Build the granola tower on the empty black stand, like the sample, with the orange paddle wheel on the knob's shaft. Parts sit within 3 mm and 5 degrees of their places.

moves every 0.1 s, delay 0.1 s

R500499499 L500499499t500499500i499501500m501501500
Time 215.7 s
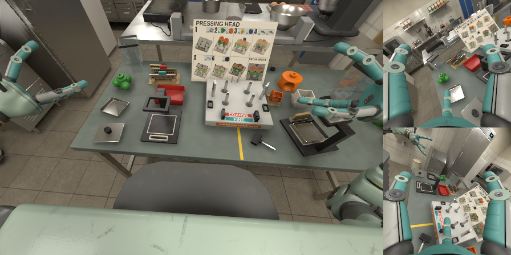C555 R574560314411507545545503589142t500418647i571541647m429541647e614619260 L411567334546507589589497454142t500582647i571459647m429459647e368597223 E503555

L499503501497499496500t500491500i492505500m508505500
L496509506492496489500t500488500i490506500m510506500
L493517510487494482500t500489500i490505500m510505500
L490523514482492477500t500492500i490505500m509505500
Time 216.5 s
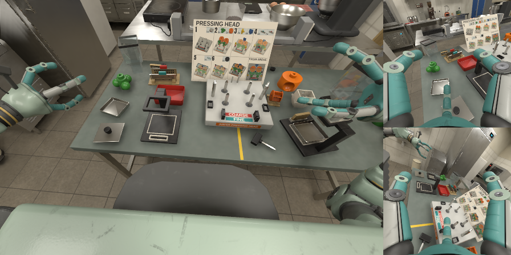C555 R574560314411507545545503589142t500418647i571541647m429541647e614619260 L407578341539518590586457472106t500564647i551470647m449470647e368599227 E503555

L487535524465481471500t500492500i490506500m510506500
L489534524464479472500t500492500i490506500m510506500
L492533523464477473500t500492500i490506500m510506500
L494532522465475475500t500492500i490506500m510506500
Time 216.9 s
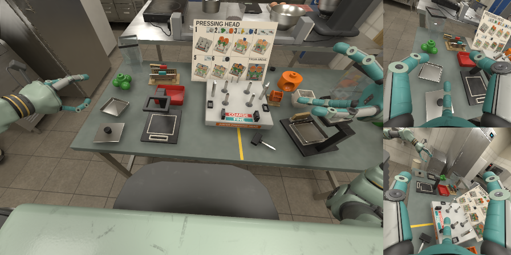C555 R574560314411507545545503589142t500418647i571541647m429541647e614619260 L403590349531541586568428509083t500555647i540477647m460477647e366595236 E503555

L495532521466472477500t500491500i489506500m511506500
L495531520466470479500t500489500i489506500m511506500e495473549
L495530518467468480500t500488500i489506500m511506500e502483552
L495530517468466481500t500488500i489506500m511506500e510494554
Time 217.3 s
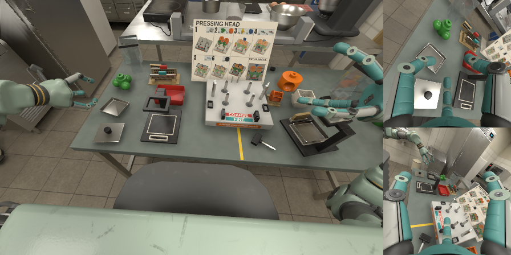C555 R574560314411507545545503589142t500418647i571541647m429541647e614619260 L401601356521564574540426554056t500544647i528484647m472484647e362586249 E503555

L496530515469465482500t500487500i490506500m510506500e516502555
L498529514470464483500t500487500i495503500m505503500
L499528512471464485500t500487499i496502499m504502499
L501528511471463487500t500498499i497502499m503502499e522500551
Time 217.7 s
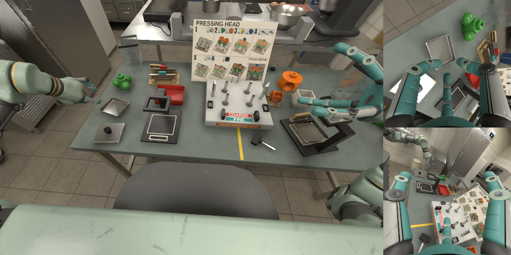C555 R574560314411507545545503589142t500418647i571541647m429541647e614618260 L399612360511583554499445584031t500528647i518489647m481489647e366585265 E503555

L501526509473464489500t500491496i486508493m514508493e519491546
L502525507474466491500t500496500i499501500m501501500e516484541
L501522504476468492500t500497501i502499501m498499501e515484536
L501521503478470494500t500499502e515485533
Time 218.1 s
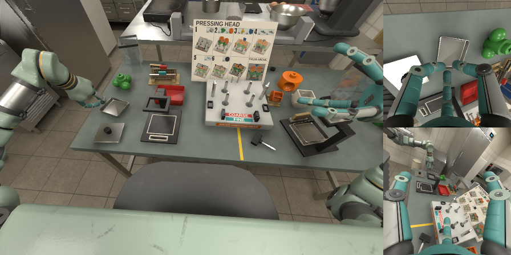C555 R574560314411507545545503589142t500418647i571541647m429541647e613619260 L399621363506595530460474588015t500520645i511493644m488493644e372584279 E503555

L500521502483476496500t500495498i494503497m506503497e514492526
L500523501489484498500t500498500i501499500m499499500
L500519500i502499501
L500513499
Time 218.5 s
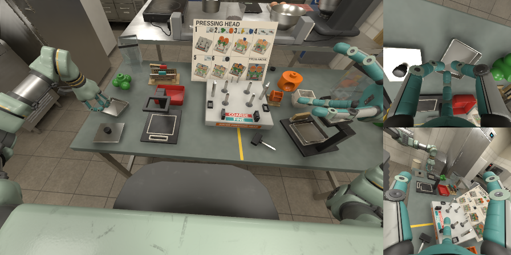C555 R574560314411507545545503589142t500418647i571541647m429541647e613619260 L399628363505599514438492578015t500518646i513492645m487492645e376580288 E503555

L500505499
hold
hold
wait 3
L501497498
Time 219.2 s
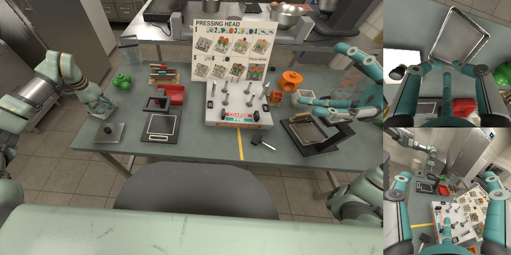C555 R574560314411507545545503589142t500418647i571541647m429541647e613619260 L399631363505599513437493577021t500519646i516491647m484491646e377582288 E503555

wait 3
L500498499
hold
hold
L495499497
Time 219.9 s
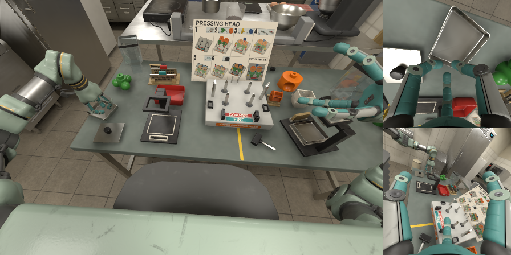C555 R574560314411507545545503589142t500418647i571541647m429541647e613619260 L399630363505599513437493578021t500519646i516491647m484491646e376582288 E503555

L487499495
L475500491
L464501487500500499500
L464507487
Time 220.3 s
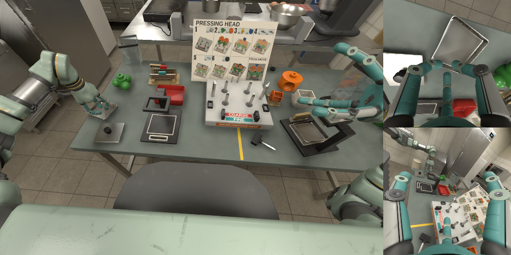C555 R574560314411507545545503589142t500418647i571541647m429541647e613619260 L395631362505599513437493578021t500519646i516491647m484491646e375581287 E503555

L472516489
L484522494500499500500
L493523496
L498516498
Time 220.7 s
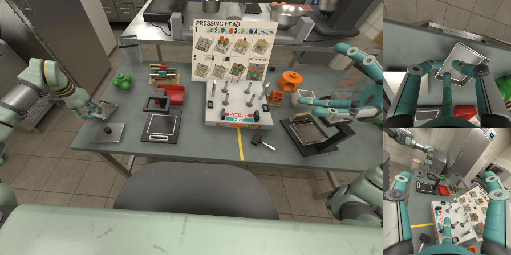C555 R574560314411507545545503589142t500418647i571541647m429541647e614619260 L386636359506599513437493577021t500519646i516491647m484491646e372581282 E503555

hold
L501502499
hold
hold
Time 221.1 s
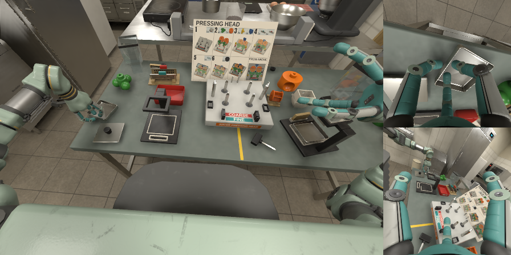C555 R574560314411507545545503589142t500418647i571541647m429541647e614619260 L386639359505599513437493577021t500519646i516491647m484491646e372583281 E503555

Li499501500
Lt500495500i495503500m503502501
hold
Lt500495500i495503500m504502500
Lt500495500i495503500m505503500
Lt500495500i495503500m505503500
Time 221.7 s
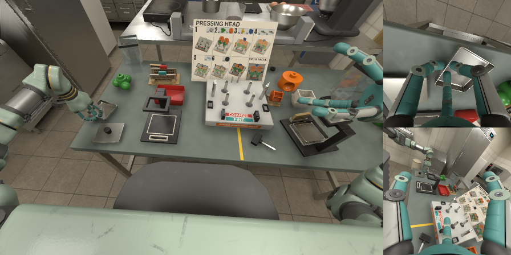C555 R574560314411507545545503589142t500418647i571541647m429541647e614619260 L386639359505599513437493577013t500514646i512493647m486492647e372583281 E503555

Lt500495500i495503499
Lt500495500i499501499m505503500
L500499499t500496500m506503500
Lt500500499m506503499
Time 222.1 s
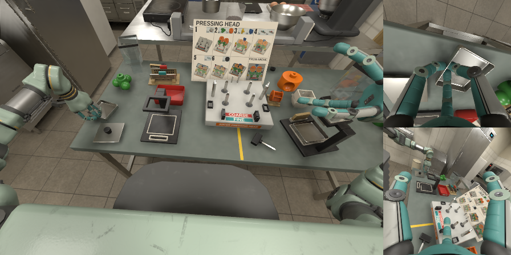C555 R574560314411507545545503589142t500418647i571541647m429541647e613619260 L386639359505599513437493577005t500510647i510494648m490495647e372583281 E503555

Lt500492495i487508493m510505493
Lt500480487i473516480m523512481
Lt500471479i463521466m533518466
R502497499499503496500 L501493499t500470478i463521464m534519465
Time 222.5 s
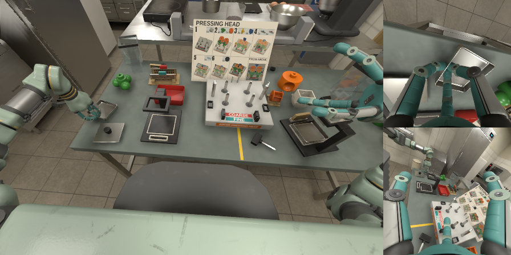C555 R574560314411507545545503589142t500418647i571541647m429541647e614619260 L386639359505599513437493577000t500508646i509495647m494497646e372583281 E503555

R504493499496507490500 L501485499
R507489499494512484500 L502472496
R508486499492515480500 L504460491
R510485499492516477500 L510454479
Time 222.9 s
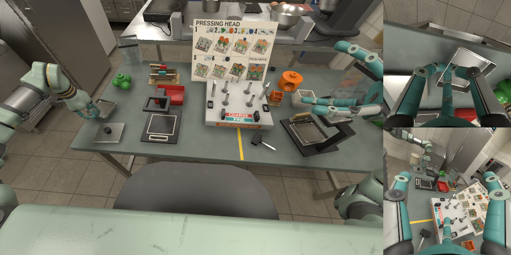C555 R575559314414516549550502586142t500418647i571541647m429541647e618614259 L386636358505599513437493577000t500506645i508495646m495498645e372582281 E503555

R510483500491517475500e546436496 L517455464
R511482501490518474500e545424495 L522460455
R511480501489520472500e543412494 L524466451
R512480501490519473500 L520473459
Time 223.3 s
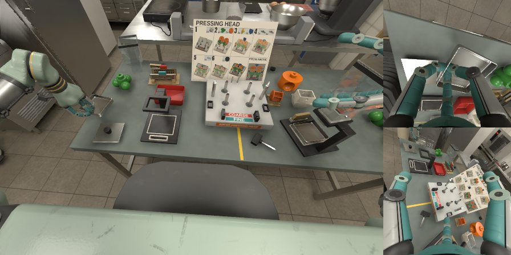C555 R578555315432541560564495576142t500418647i571541647m429541647e632595258 L390623350505599513436493577000t500506645i508495646m495498645e367575276 E503555

R512481501491517476500 L515480469
R512484501492515480500e516430497 L510486478
R511485502493513482500e507441506 L508489484
R511485502493513483500e501449515 L506492488
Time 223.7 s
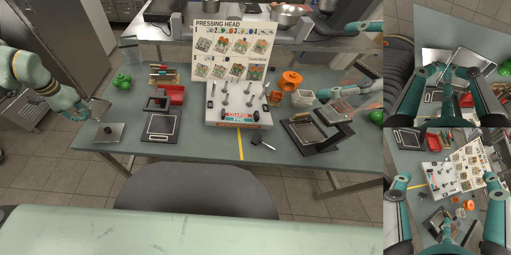C555 R582550316459563565575483564142t500418647i571541647m429541647e643568256 L396616340505599513436493577000t500506645i508495646m495498645e363570269 E503555

R512483502493512482500
R513481502493512482500 L502497496
R513480502493512482500
R514477503492512482500
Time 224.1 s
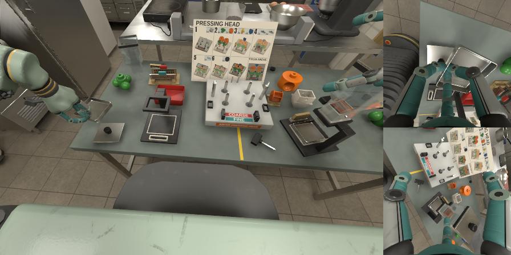C555 R587546317481574564579473555142t500418647i571541647m429541647e642552260 L397614337505599513436493577000t500506645i508495646m495498645e362569268 E503555

R519472504491512481500
R523468505491511480500
R525467505493508484500
R523471504495505489500
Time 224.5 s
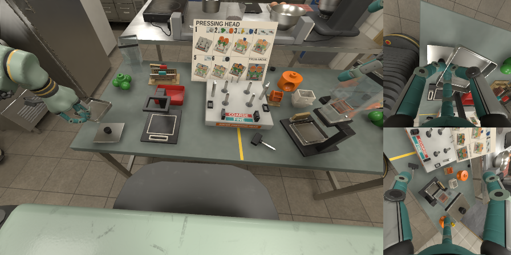C555 R593539319504582558579462548142t500418647i571541647m429541647e639536264 L397614336505599513437493577000t500506645i508495646m495498645e362569268 E503555

R516480502497503494500
R510489500
R504496499
hold
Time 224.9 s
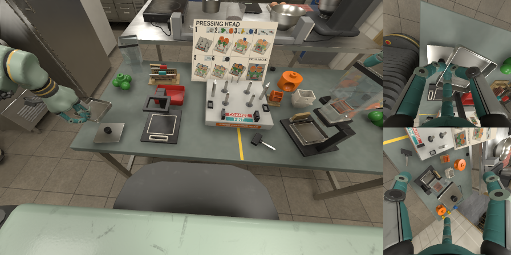C555 R599531320515583553577456547142t500418647i571541647m429541647e637526262 L397614337505599513437493577000t500506645i508495646m495498645e362569268 E503555

hold
hold
hold
R500498498
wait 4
B500497502
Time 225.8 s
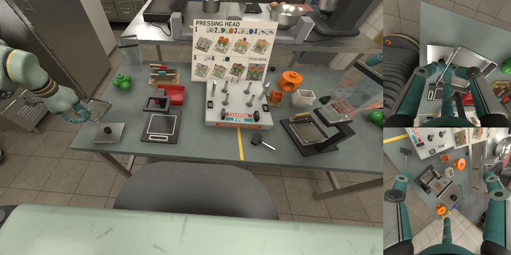C555 R599531320516583553577456547142t500418647i571541647m429541647e637526262 L397614337505599513437493577000t500506645i508495646m495498645e362569268 E503555

B498488506
B496475511
B495462517
B494451522
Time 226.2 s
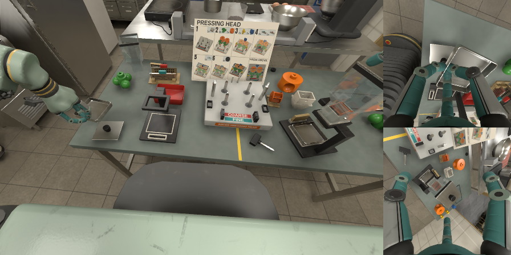C555 R600530319516583553576455547142t500418647i571541647m429541647e638526261 L399615336506599513436494577000t500506645i508495646m495498645e363569268 E503555

B493442527
B492436530
B492432532
B491430533
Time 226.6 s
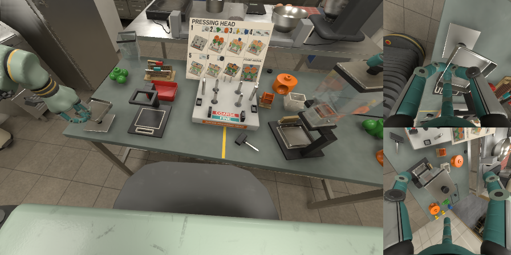C555 R599531320516583553577456547142t500418647i571541647m429541647e635526261 L398614337505599513437493577000t500506645i508495646m495498645e359569270 E503555

B491431533
R501499498 B492435531
B493441528
B494449524
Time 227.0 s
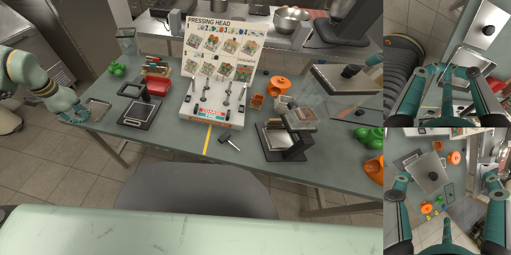C555 R599531320516583553577456547142t500418647i571541647m429541647e634526262 L397614337505599513437493577000t500506645i508495646m495498645e359569270 E503555

B495459519
B496471513
B497484507
hold
